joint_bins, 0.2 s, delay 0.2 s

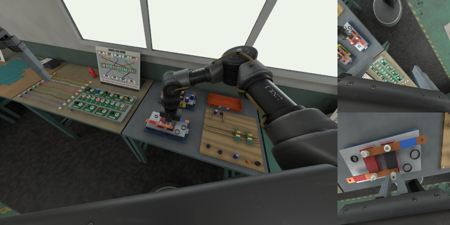R joints 90 9 -111 95 -69 -2 22, 490 -72 951, 0 1 -100, -43 -90 0, 16. L joints 161 37 -131 115 -79 51 165, 400 321 1362, 0 0 -100, -22 98 0, 110. Torso joints 844. Base. Camera 124 -10 1532, 61 -8 -79, -14 -99 0

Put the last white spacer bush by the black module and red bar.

126 128 127 126 129 127 127 0 128 128 128 128 128 128 128 255 128 128 128 128
